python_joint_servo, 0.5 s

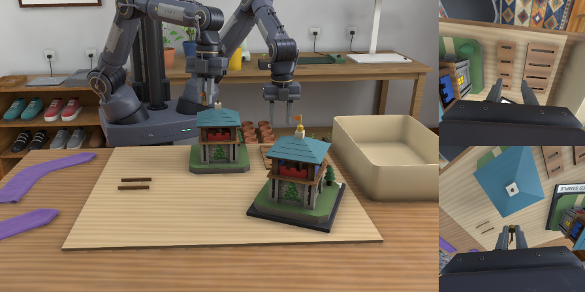R joints -45 48 -21 59 -12 81 74, 542 16 245, 13 -12 -98, 68 73 0, 13. L joints 8 33 8 82 -27 67 -10, 530 273 140, 0 0 -100, 34 94 0, 40. Torso joints 489. Base. Camera 1653 -374 588, -86 33 -38, 37 93 -2
right.servo_j([-0.778, 0.846, -0.364, 1.036, -0.204, 1.414, 1.286])
right.gripper.move(0.013)
left.servo_j([0.135, 0.577, 0.143, 1.427, -0.468, 1.174, -0.178])
left.gripper.move(0.040)
torso.move(0.489)
base.move(0.000, 0.000, 0.000)

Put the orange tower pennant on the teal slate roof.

right.servo_j([-0.907, 0.959, -0.484, 0.858, -0.059, 1.661, 2.023])
right.gripper.move(0.000)
